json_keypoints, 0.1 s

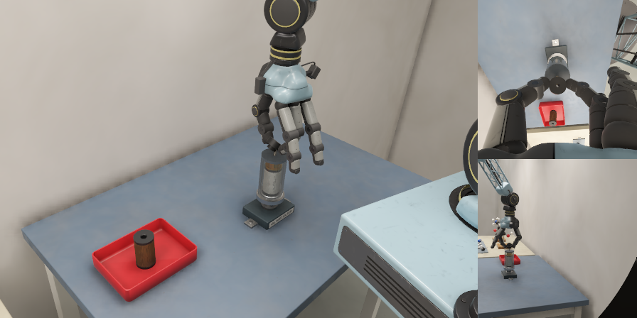R 470 150 1003, 0 0 -100, -99 -12 0, 28, tips 0 -26 176, 30 99 175, 0 25 178, -30 94 176. Camera -181 629 1453, 73 -44 -53, -48 -87 5
{"arm": {"points": [470.2, 150.0, 1122.9, 493.5, 153.0, 1002.8, 446.0, 147.5, 1002.9], "thumb": [0.0, -26.0, 175.8], "index": [30.3, 99.4, 174.9], "middle": [0.0, 25.1, 177.9], "ring": [-30.3, 94.3, 176.3]}}

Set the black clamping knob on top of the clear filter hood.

{"arm": {"points": [470.1, 150.3, 1117.8, 486.1, 152.4, 997.8, 453.5, 148.6, 997.8], "thumb": [0.0, -18.6, 173.6], "index": [30.3, 99.2, 175.0], "middle": [0.0, 14.2, 174.4], "ring": [-30.3, 95.3, 176.1]}}
